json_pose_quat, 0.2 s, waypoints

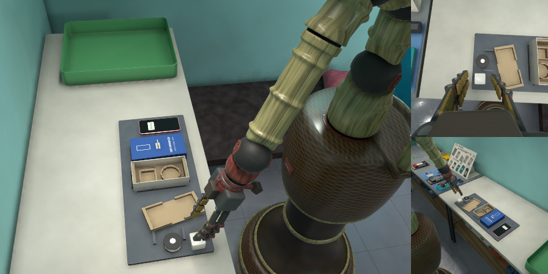R 554 211 119, 38 0 -93, 6 -100 3, 58. Camera 710 718 1003, -20 -66 -72, -97 22 6
{"arm": {"position": [0.554, 0.211, 0.119], "rotation": [0.008, 0.981, 0.031, 0.191], "gripper": 0.058}}

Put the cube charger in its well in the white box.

{"arm": {"position": [0.555, 0.210, 0.111], "rotation": [-0.003, 0.982, 0.002, 0.187]}}
